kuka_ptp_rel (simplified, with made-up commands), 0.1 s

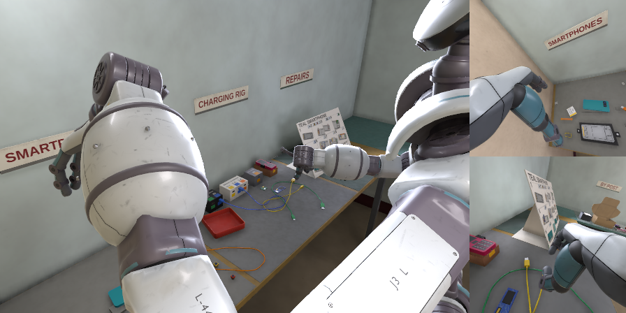R joints 1 44 -8 115 -9 -110 124, 456 -571 81, 25 -28 -93, -31 -93 20, 19, tips 24 31 133, 26 86 135, 8 54 93. L joints 68 70 -36 116 63 -91 45, 621 414 488, -1 0 -100, -99 -17 1, 119, tips 22 14 152, 30 -130 154, 6 -130 154. Torso joints 558. Base. Camera 137 771 825, 41 -80 -44, -89 -46 0

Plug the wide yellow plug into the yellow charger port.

R: PTP_REL {A1 1.24, A2 -1.24, A3 0.68, A4 -1.40, A5 0.01, A6 -1.00, A7 0.88}
